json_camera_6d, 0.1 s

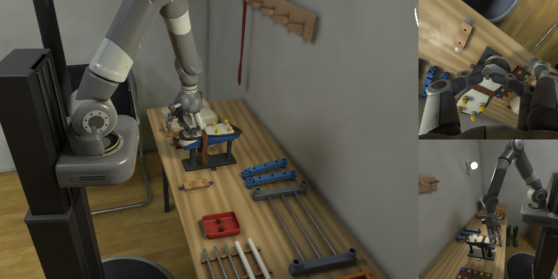R -78 -35 1434, -2 84 54, -71 -40 58, 15, tips 0 -22 159, 30 94 176, 0 16 162, -30 95 176. Base. Camera 937, 2 -84 -54
{"arm": {"position": [-0.078, -0.035, 1.434], "rotation": [-0.706, 0.373, -0.602, -0.708, -0.396, 0.584], "gripper": 0.015, "thumb": [0.000, -0.022, 0.159], "index": [0.030, 0.094, 0.176], "middle": [0.000, 0.016, 0.162], "ring": [-0.030, 0.095, 0.176]}, "base": [0.000, 0.000, 0.000]}

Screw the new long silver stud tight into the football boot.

{"arm": {"position": [-0.078, -0.040, 1.431], "rotation": [-0.706, 0.373, -0.602, -0.708, -0.396, 0.584], "gripper": 0.028, "thumb": [0.000, -0.027, 0.158], "index": [0.030, 0.114, 0.166], "middle": [0.000, 0.024, 0.160], "ring": [-0.030, 0.112, 0.167]}, "base": [0.000, 0.000, 0.001]}
